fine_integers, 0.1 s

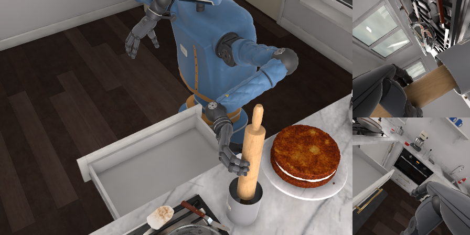R 423 27 365, 1 0 -100, 100 -1 1, 96, tips 17 -13 122, 29 106 123, 6 107 125, -18 107 121. L 445 726 387, -34 94 -8, -93 -35 -15, 49, tips 17 -12 124, 26 -78 125, 6 -78 124, -15 -78 121. Camera 961 1183 1291, -35 -59 -73, -85 53 -2
42295,2746,36470,22208,22093,58,9600,1683,-1269,12194,2906,10597,12349,560,10701,12461,-1797,10680,12108,44470,72604,38671,-15797,9386,13029,4925,1658,-1224,12358,2636,-7782,12464,560,-7816,12442,-1541,-7840,12082

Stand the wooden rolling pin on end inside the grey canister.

42284,2717,36480,22206,22106,48,9600,1682,-1267,12195,2905,10593,12350,560,10697,12462,-1797,10676,12109,44307,72413,37449,-15800,9432,13053,3437,1681,-4418,11665,2539,-6002,12140,560,-6861,12225,-1536,-7401,12028
